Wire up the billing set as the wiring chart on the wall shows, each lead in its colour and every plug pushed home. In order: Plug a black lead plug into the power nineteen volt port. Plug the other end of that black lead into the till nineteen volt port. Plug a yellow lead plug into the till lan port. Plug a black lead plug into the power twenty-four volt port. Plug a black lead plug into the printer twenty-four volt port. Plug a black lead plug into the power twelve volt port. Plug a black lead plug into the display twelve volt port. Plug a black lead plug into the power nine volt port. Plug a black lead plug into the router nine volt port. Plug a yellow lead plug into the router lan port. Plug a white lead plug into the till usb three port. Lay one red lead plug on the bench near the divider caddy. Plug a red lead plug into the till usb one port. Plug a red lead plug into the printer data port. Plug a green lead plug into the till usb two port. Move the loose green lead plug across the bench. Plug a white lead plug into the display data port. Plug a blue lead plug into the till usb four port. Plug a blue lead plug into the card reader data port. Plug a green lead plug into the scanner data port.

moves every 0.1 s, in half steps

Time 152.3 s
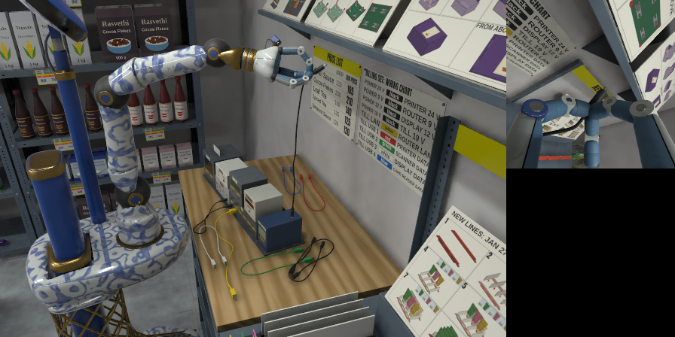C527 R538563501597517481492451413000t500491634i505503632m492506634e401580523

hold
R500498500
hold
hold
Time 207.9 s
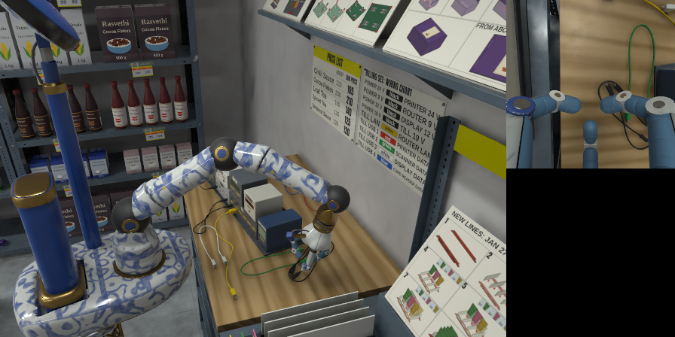C527 R536702484472595511520494598027t500479633i518511633m481510633e480619503

R498506513502484501500
R496514522503468499500
R494518526503464499500
R494516526503464499500e499504524
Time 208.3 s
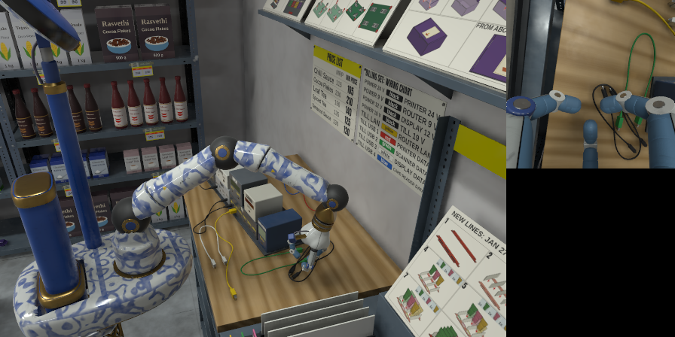C527 R536704488470595508501492600027t500479633i518511633m481510633e480619505

R496516527502462501500
R496516527502462501500
R494516526502464501500
R492516525504464502500
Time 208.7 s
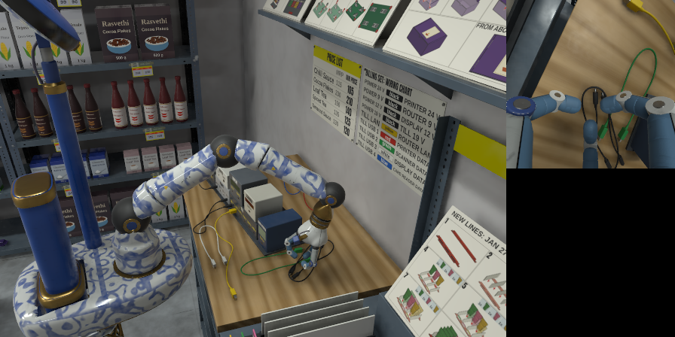C527 R535707492469595501476491597027t500479633i518511633m481510633e480620510

R494518526504464502500
R496518527503462499500
R494516526502462501500
R493516528502464501500
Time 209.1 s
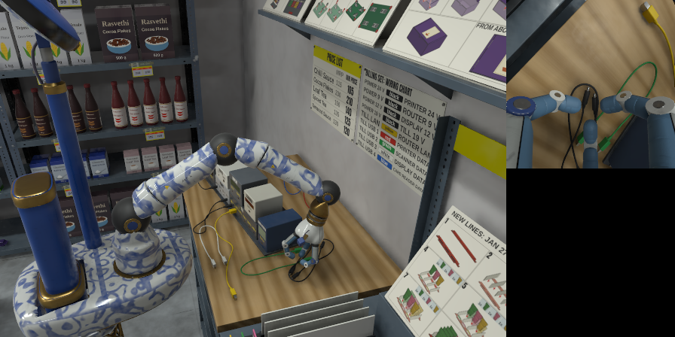C527 R533712499468595493446488584027t500479633i518511633m481510633e479620513

R494516526502464501500
R495516524502464501500
R494516526502464501500
R494516526502464501500e493502523
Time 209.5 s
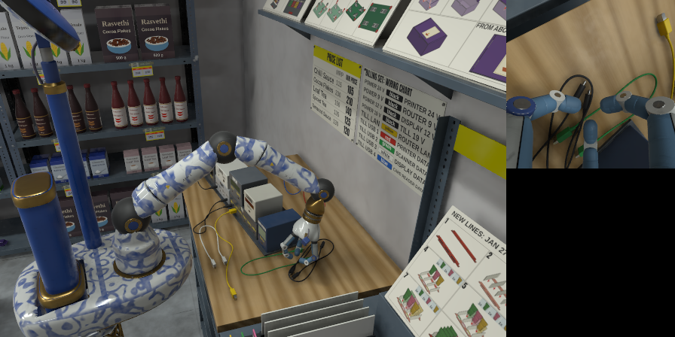C527 R532716504470595486426486565027t500479633i518511633m481510633e478620517

R494516526501464503500e493504523
R493516523501466503500e495502520
R496508513502478501500
hold
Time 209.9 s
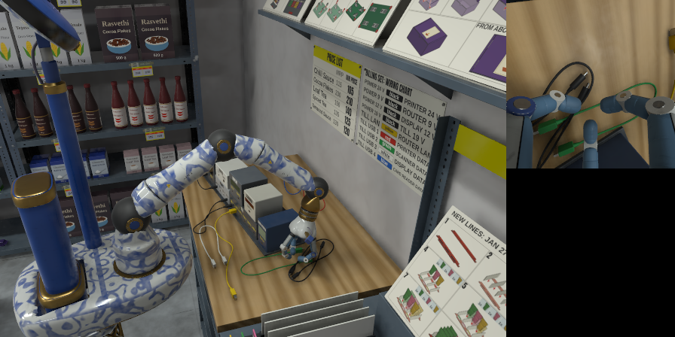C527 R531719509473594481413484546027t500479633i518511633m481510633e477620521

R500500500
hold
R499500502500498500500
R497504510499486502500
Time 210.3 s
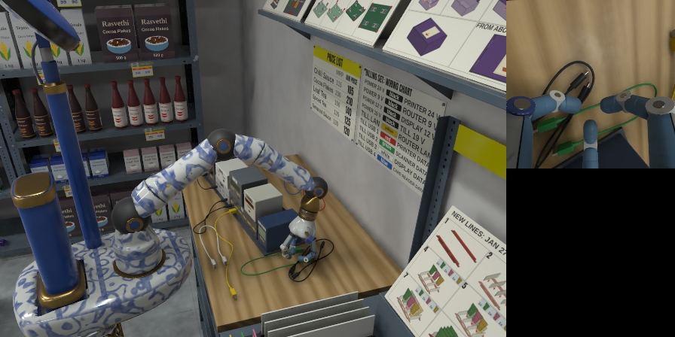C527 R531719509473594481412484545027t500479633i518511633m481510633e477620521

R497510516501476503500
R496512518501476503500
R497508512500482500500
R499504506500490500500
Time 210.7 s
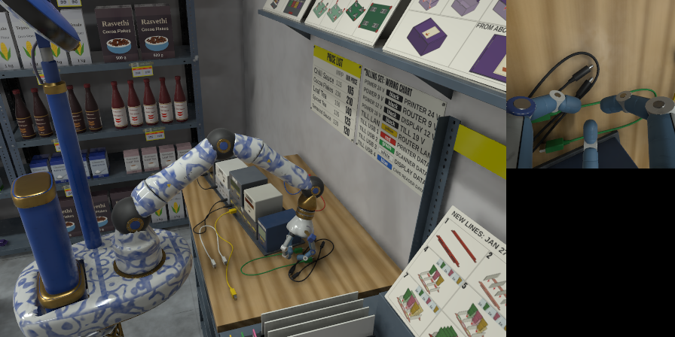C527 R530721512475594476406483529027t500479633i518511633m481510633e476621523

hold
R500500500
hold
R500500500t500503500i497498500m503499500
R506506492492500507500t500503499i497498498m503499498
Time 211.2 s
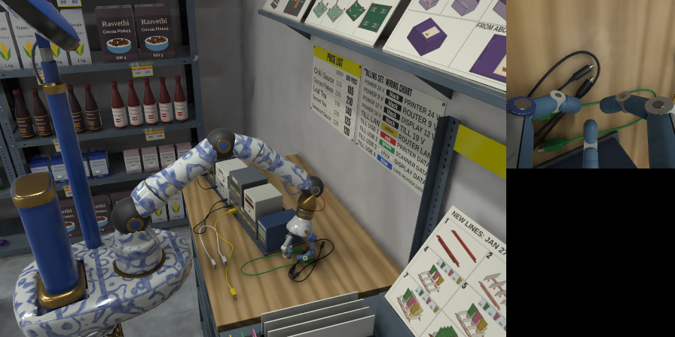C527 R531721512475594475406482529024t500480633i517510633m483510633e476621523

R511514483483500516500t500503500i498498500m502499500
R514518480482500518500t500501500i498498499m502499499
R513516482483498516500t500503499i496497498m504497498
R511514483484498515500t500500501i500501500m500499500
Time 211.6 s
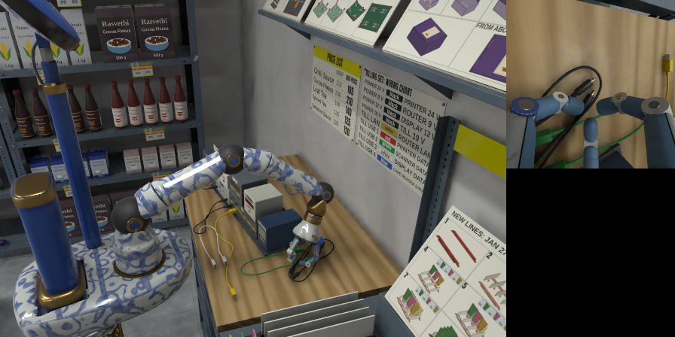C527 R533724508464587465408475531018t500482632i514508632m485509632e482634524

R510514485487500514500t500500501i501501501m499500501
R509514486488500512500
R508516488488498510500
R505520494492498507500
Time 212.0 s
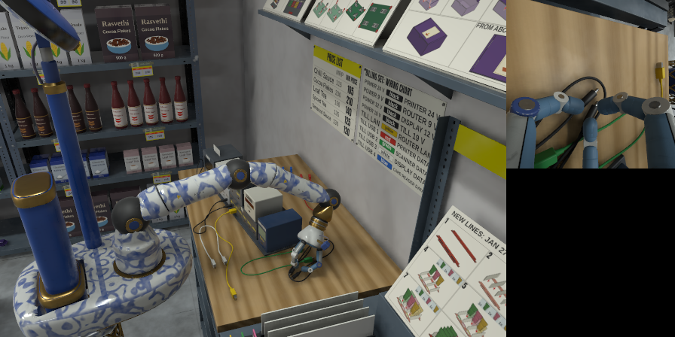C527 R535727505457579457411469533019t500482633i515509633m484509632e487646523

R502524496
R499522497499500502500
R500516500
R500512500
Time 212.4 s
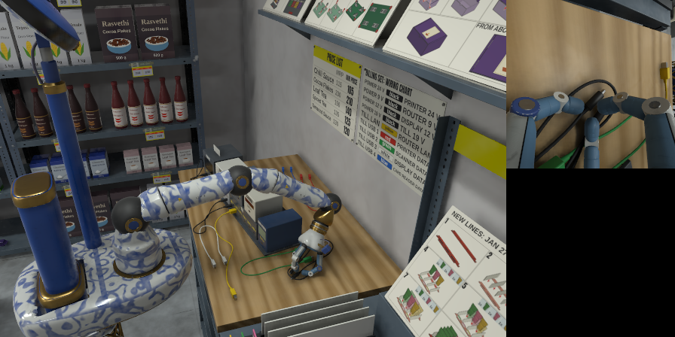C527 R535731505455578456411468533018t500482633i515509633m487509631e488652523

hold
Rm496499503
Rt500499499
Rm495499504
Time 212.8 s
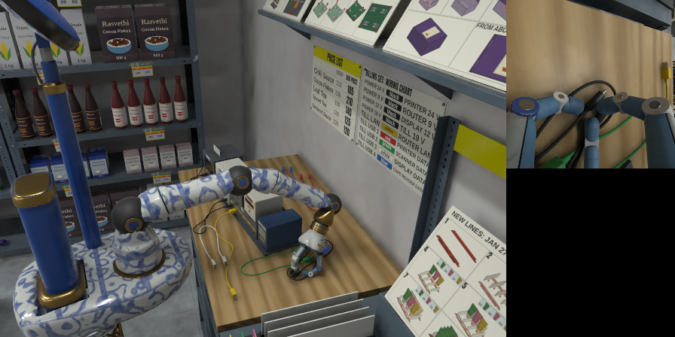C527 R535731505455578456411468533018t500482632i515509633m487509631e488652523

Rt500502500i498499500m497499503
R499506497496500503500t500505501i496497500m501497502
R501506498494498504500i495497500m502497502
R501506498494498504500t500505500i495497500m502497501
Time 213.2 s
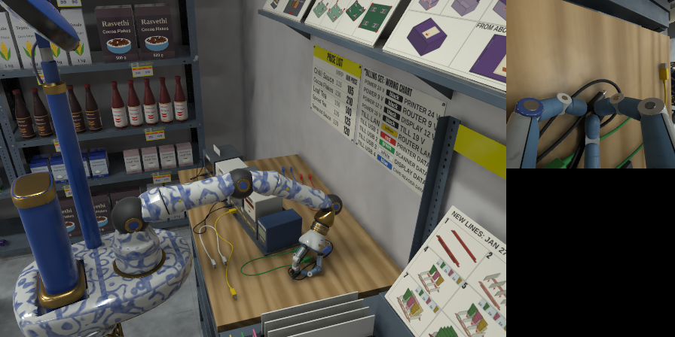C527 R535731505454576454412467533009t500487633i511506633m491507631e489654522

Rt500505500i495497500m501497502
R500504500t500505500i495497500m502497502
R500504500t500505500i495497500m502497502
R500504500t500500499i495497499m502496501
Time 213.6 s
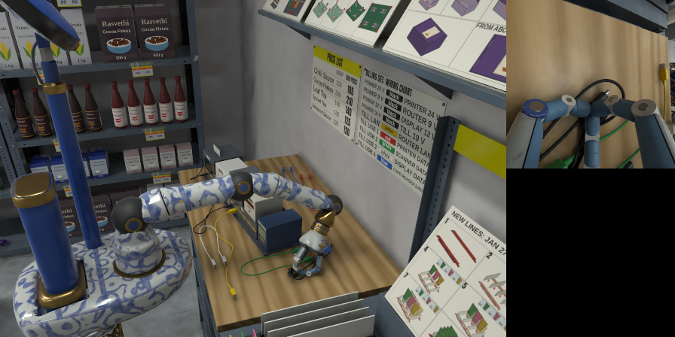C527 R535732505454575453412467533001t500491634i507504634m494506632e489656522

Ri498499499m503496500
Rm504496500
R500504500m504496500
Rm504496500
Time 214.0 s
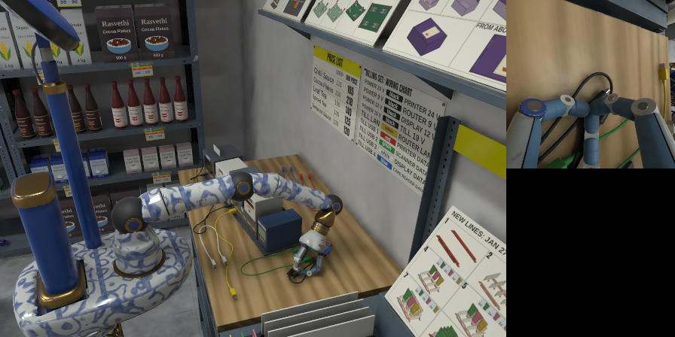C527 R535732505454575453412467533000t500490633i509502634m497503633e489657522

Rt500503499i494499497m502497498
Rt500505497i491498494m504496495
Ri491498495m504497496
Ri491498495m505496496
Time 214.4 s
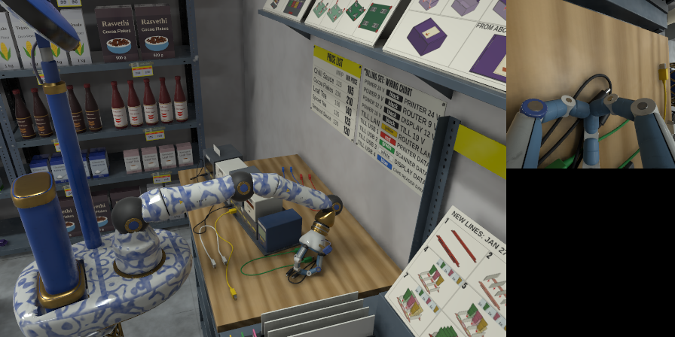C527 R535732505454575453412467534000t500491632i508502633m496503632e489657522

Ri491498495m506496496
Rt500505497i490497494m506495495
Ri490497493m507495494
Ri489496493m508495494
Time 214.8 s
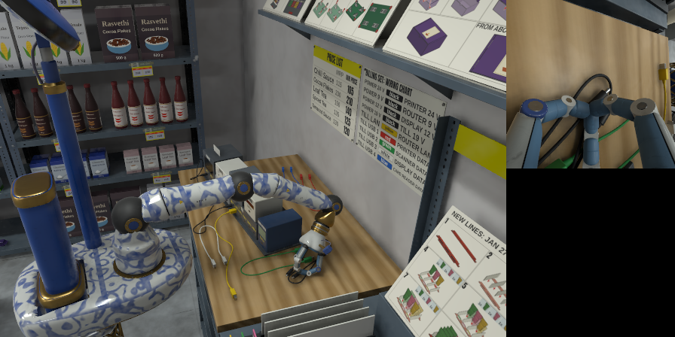C527 R535732505454575453412467534000t500491632i508502633m496503632e489657522

Rt500506496i489496492m509494493
Rt500507496i488496492
Rt500507495i487496491m510493492
Rt500508495m510493491
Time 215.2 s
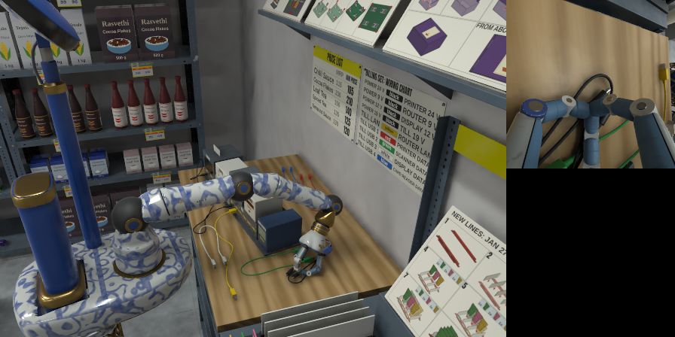C527 R536732505454575453412467534000t500491632i507501633m497503632e489657522

Ri486495490m511492491
Rt500508494i486495489m512492490
hold
Rt500506495i489496491m508494492
Rt500498498i498502496m499499497
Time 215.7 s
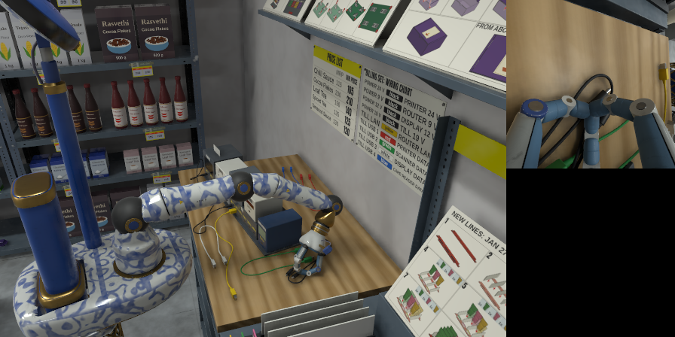C527 R536732505454575453412467534000t500491632i507501633m497503632e489657522

Rt500491501i507507499m489505500
Rt500489502i509508500m487506501
Rt500490502m486507502
Rt500492502m488506503
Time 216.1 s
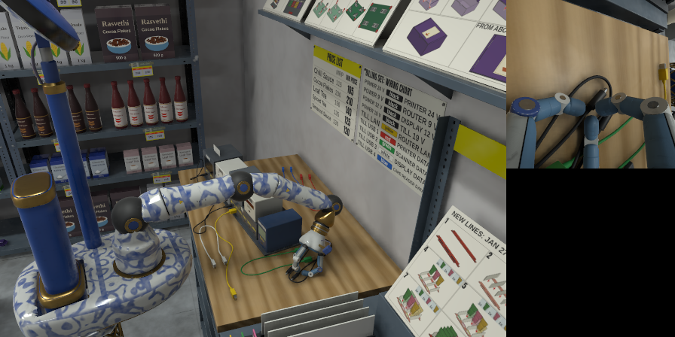C527 R535732505454575453412467534016t500483632i515508632m488508630e489656522

Rt500494502m490504503
Rt500495502m491503503
R499502502m492502503
R499498502t500496502m493501503
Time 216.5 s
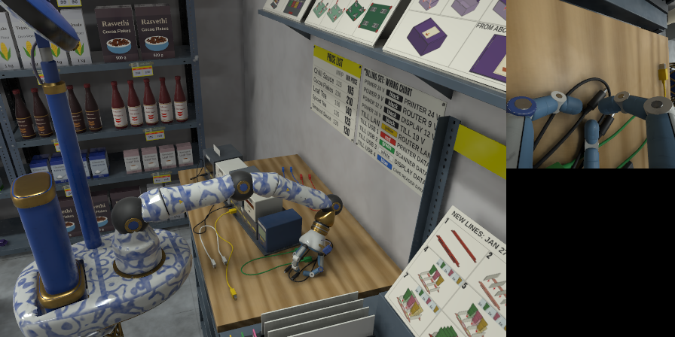C527 R535731505454576453412467533023t500480632i516509632m483511631e489656522

R500490500m493501503
R500480500t500503499i497498498m502498499
R500468500t500509496i492496495m510494494
R500460500t500512493i488493492m516492490
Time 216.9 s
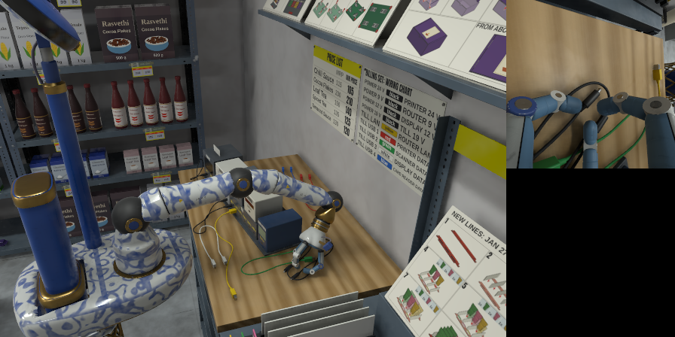C527 R536727505454576453412467533020t500482632i514508630m482510632e488653523

R498468499t500499501i503502502m501500501
hold
R500498500t500494504
hold
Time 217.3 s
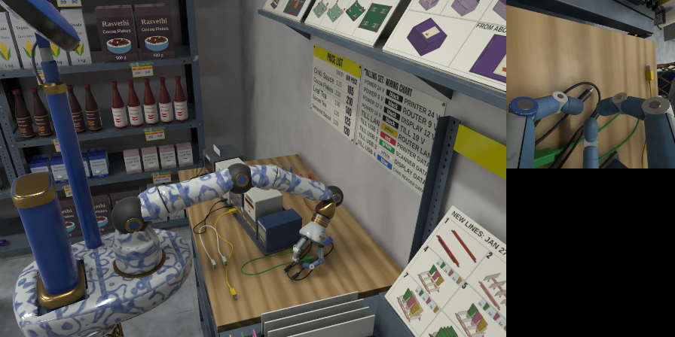C527 R535723505454576453412467533019t500482632i514508631m485509632e488650523

Rt500499500i502501501
R498500499505506494500t500498500i502501501m498501500
R495502496514516485500
R495502493519520478500e484430492
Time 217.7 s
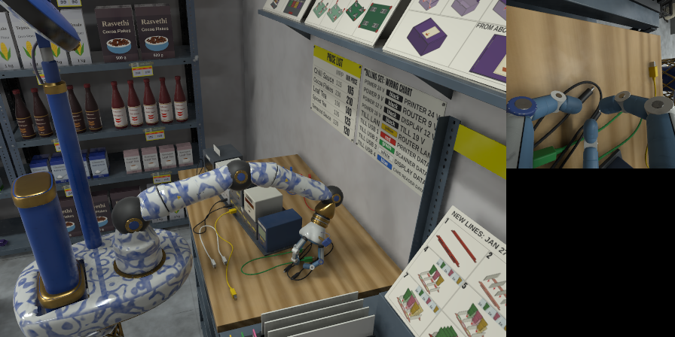C527 R535724505456580459412470537025t500479633i517510633m482510632e487645522

R495502493520522476500
R494502495518522476500
R494502495518520476500
R494504495517520475500
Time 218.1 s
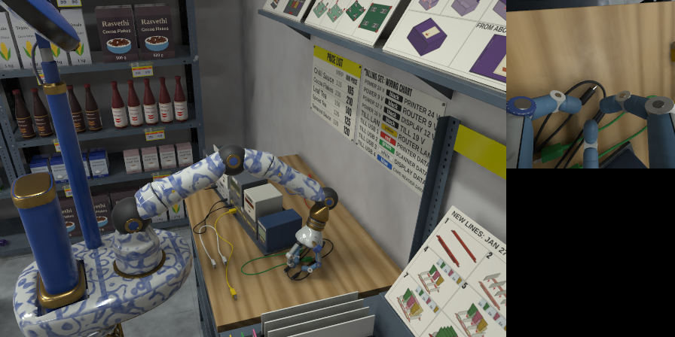C527 R534725504464590476414479546026t500479633i518510633m482510632e483630519

R494504495516522472500
R494502495515522474500
R494502495512520475500
R494502495510516478500
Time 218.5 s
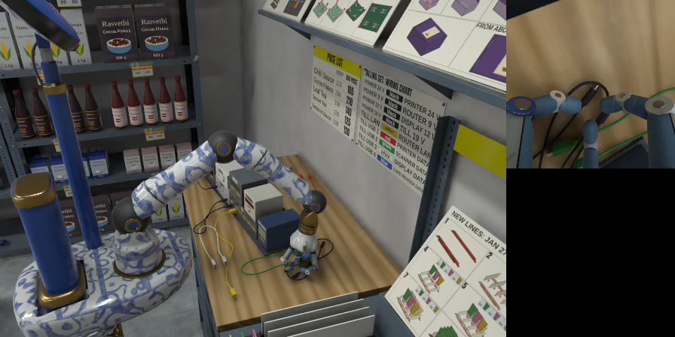C527 R533726503483598492420491559026t500479633i518510633m482510632e477618515

R495502497510514480500
R496502498506514483500
R497502496505512485500
R496502498503508488500
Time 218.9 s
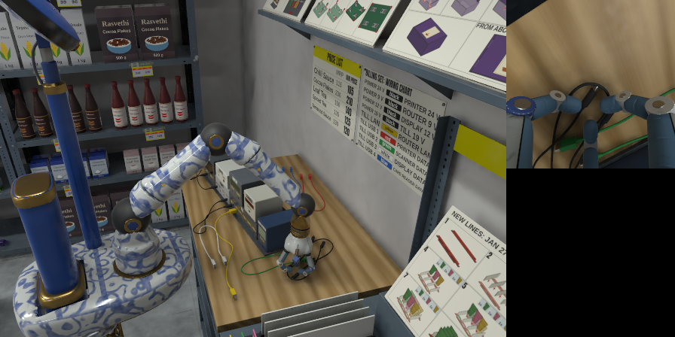C527 R532727503496600499426498567026t500479633i518510633m482510632e473612513

R496502498502506492500
R498500499503504495500
hold
R501500498500500500500
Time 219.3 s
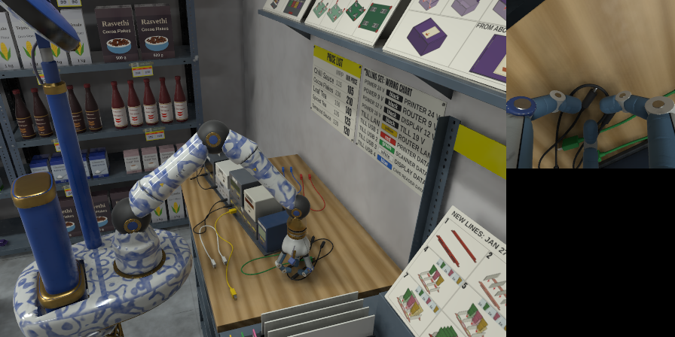C527 R532727503500600500428500569026t500479633i518510633m482510632e472610512

hold
hold
hold
R497512501
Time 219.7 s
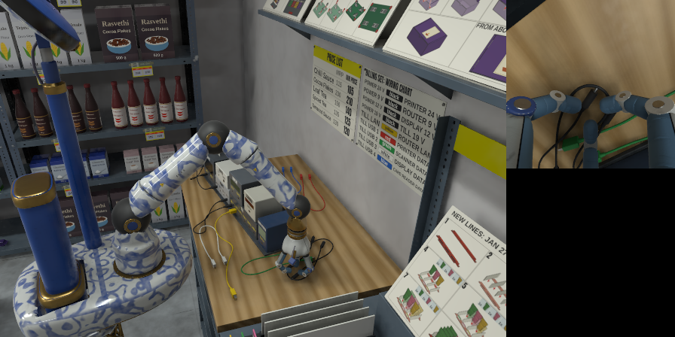C527 R532727503500600500428500569026t500479633i518510633m482510632e472610512

R496524500500502500500
R498526499
R498522499e510512507
R497518501
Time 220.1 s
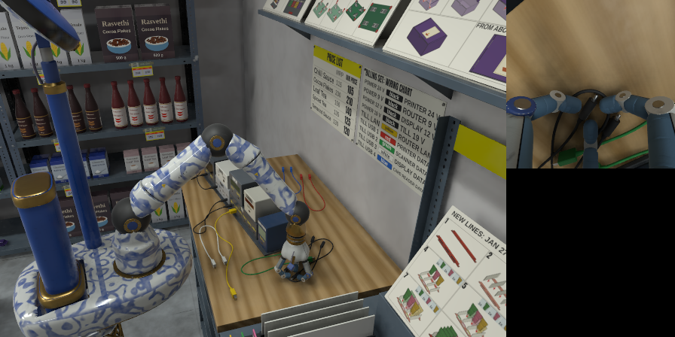C527 R531733503500600500428500570026t500479633i518510633m482510632e474613512

R499512502
R500506500
Ri501501500
hold
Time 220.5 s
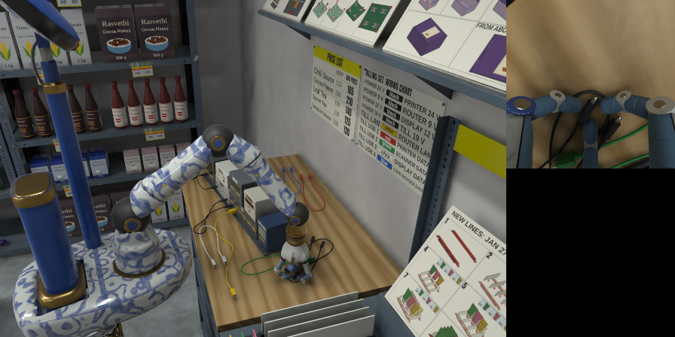C527 R531734503500600500428500570026t500479633i518510632m482510632e475613513

hold
hold
Rt500505500i497498501m504498500
hold
Rm504498500
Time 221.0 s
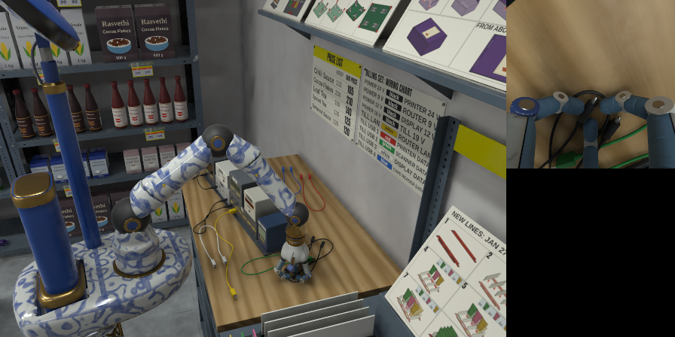C527 R531734503500600500428500570020t500483632i517510632m485509633e475613513

Rt500504500i501501500m504497500
R503504499t500504500m504497500
Rt500499500i499500500m501499500
Rt500501499i495497499m503498498
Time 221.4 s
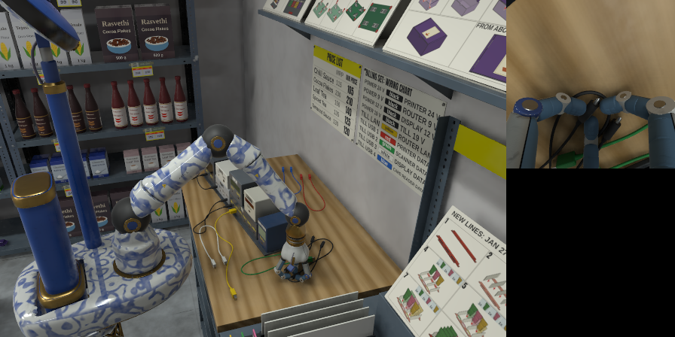C527 R531734503500600500428500570018t500485633i518511632m487508633e475613513

Rt500503497i492495497m506496495
Rt500505497i492495496m507495495
hold
hold
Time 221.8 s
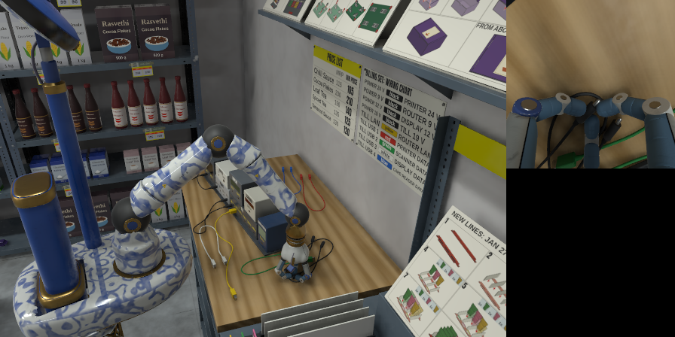C527 R531734503500600500428500570013t500485632i514509630m491507631e475614513

Ri495496498
hold
hold
hold
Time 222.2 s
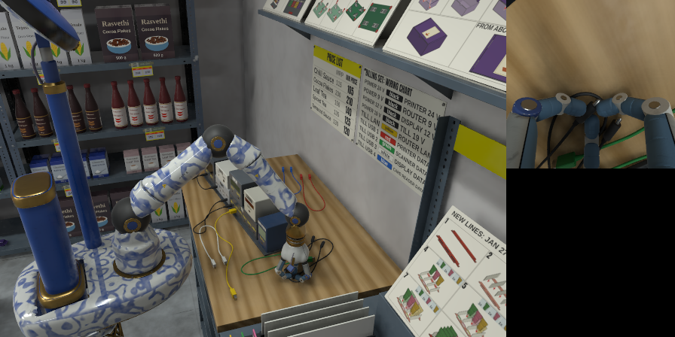C527 R531734503500600500428500570012t500485632i514508631m491507631e475614513

hold
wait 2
R500490500t500506497i493495496m505495496
R500478500t500507496i491494495m507494494
R495468497500504500500i493495495m506495495
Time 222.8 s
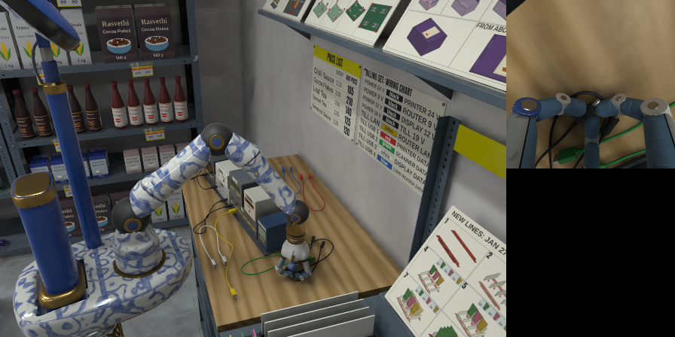C527 R531731503500600500429500570011t500485632i512509631m492507631e474612513

R488464492500508500500t500506498i495496497m504496497
R477476482500514500500
R470488474500522500500
R465494472500526500500t500505497m504495496
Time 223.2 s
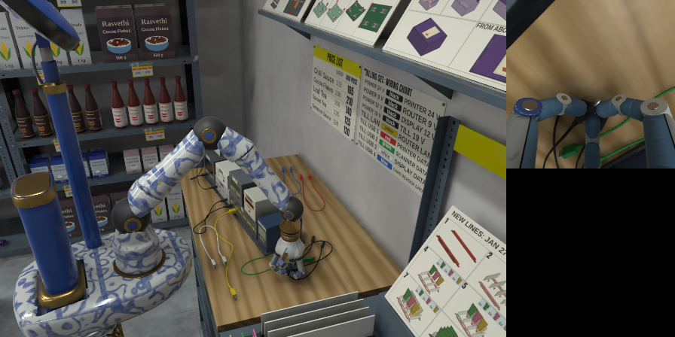C527 R526726498501600500438500579011t500486632i512509631m492508631e469607511

R463498471499528502500
R465498472499526502500
R468500474500522500500
R469504476500520500500e492494498
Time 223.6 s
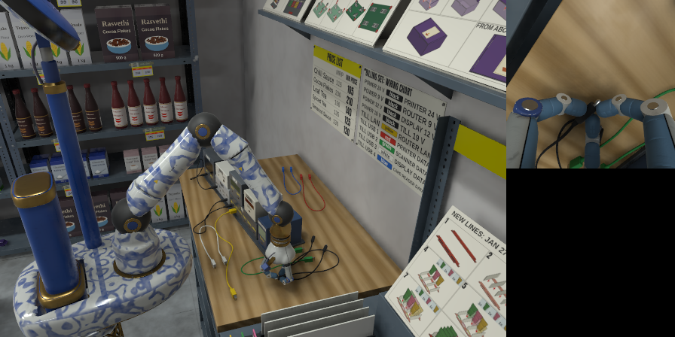C527 R518726492501600500454500589011t500486632i512509631m492508631e466603509

R474512481499516502500
R482522487499510502500
R489530490
R494526495
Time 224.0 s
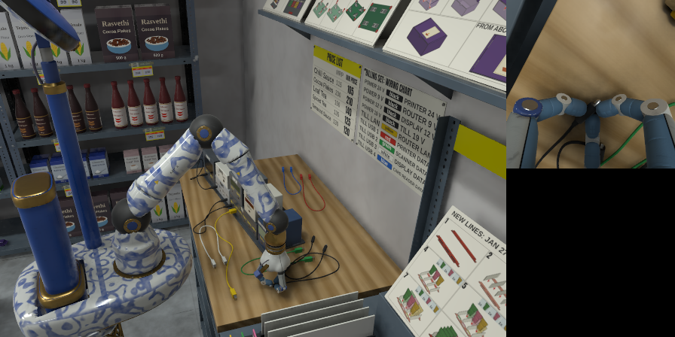C527 R514732489500600500460500592011t500486632i512509631m492508631e467604509

R494518499
R496510500
hold
hold
hold
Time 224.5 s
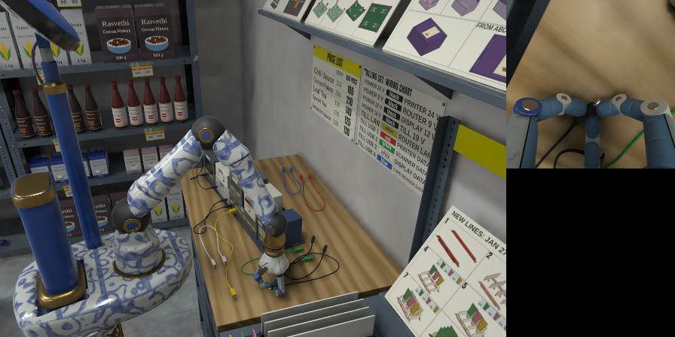C527 R514733490500600500460500592011t500486632i512509631m492508631e469605508

Rt500503499i497497498m502497498
Rt500500499i499500500m501500500
Rt500499500i501500500m499500500
Rt500498500i502501500m498501500
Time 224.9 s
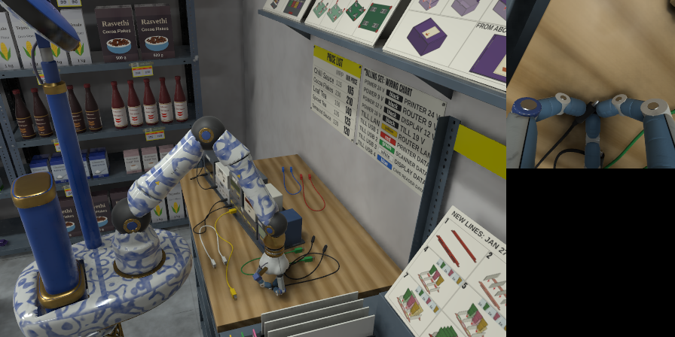C527 R514733490500600500460500592012t500485632i512509632m492508632e469605508

Rt500498500i503501500m497501500
Rt500497500i503502500m497501500
Rt500495500i504502500m493503500
Ri503501500m493502500
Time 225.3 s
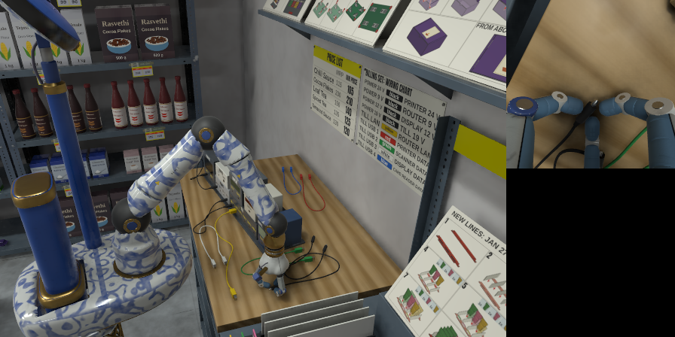C527 R514733490500600500460500592022t500480632i516511632m486510632e469605508

Ri503500501m494501501
hold
R500498500
R500494500
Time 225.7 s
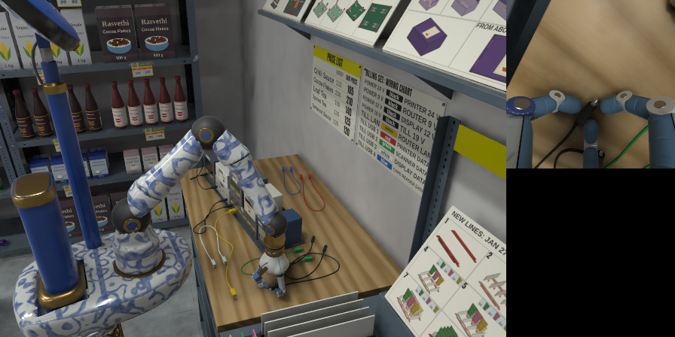C527 R514733490500600500460500592026t500479632i518511632m482510633e469605508

R500486500
R500478500
R500470500
R500462500
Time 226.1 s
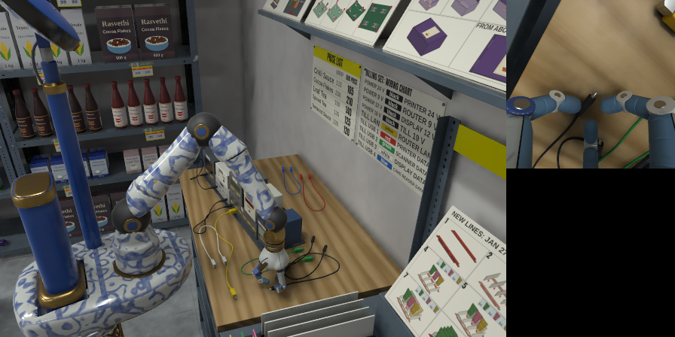C527 R514728490500600500460500592026t500479632i518511632m482510633e466603508

R500466500
hold
hold
R500500500
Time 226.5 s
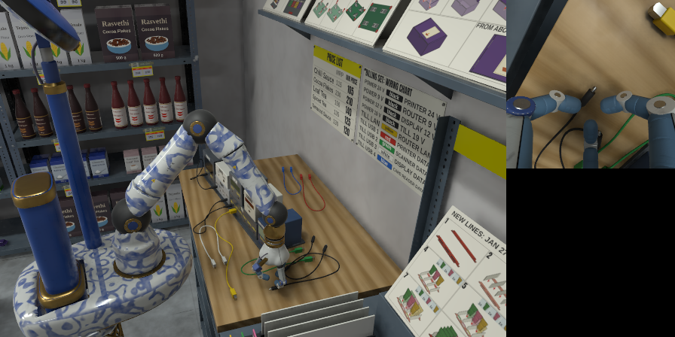C527 R514724489500600500460500592026t500479632i518511632m482510633e463601508

hold
R502500501502496505500t500501500m501500500
R506502501502488519500t500503499i497498498m503498498
R509504500502484528500t500503500i498499500m502499500
